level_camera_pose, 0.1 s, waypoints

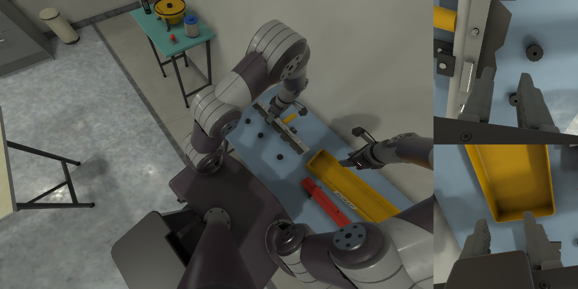R 536 571 166, 16 98 14, -80 21 -56, 42. L 275 612 390, 0 100 0, -77 0 -64, 30. Base. Camera 734, 0 93 38, 100 0 0
R634643291516598514420521444042 L569653348500600500423500436030 B500500500

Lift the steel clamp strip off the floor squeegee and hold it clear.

R634643292515598514421521443042 L576654358500600500418500443030
